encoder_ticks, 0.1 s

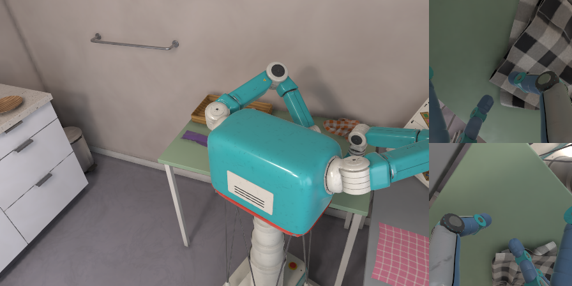R joints 86 61 -90 134 84 -73 -12, 319 -194 87, -1 -1 -100, -22 97 0, 32, tips 0 -23 123, 96 0 109, 0 23 124, -96 0 109. L joints 109 14 -105 113 91 -56 -33, 277 -12 46, 4 3 -100, 87 49 4, 29, tips 0 21 123, 96 0 108, 0 -21 123, -96 0 108. Torso joints 422. Base. Camera -735 -468 1095, 55 55 -62, 65 -75 -9
3028,2738,1019,3569,3007,1220,1909,32,0,-23,123,96,0,109,0,23,124,-96,0,109,3286,2206,853,3330,3081,1415,1671,29,0,21,123,96,0,108,0,-21,123,-96,0,108,422,0,0,2048

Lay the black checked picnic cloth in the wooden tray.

3028,2737,1019,3568,3008,1219,1909,32,0,-23,123,97,0,109,0,22,124,-96,0,108,3279,2201,848,3320,3078,1417,1689,29,0,21,123,96,0,109,0,-21,123,-97,0,109,422,0,0,2048
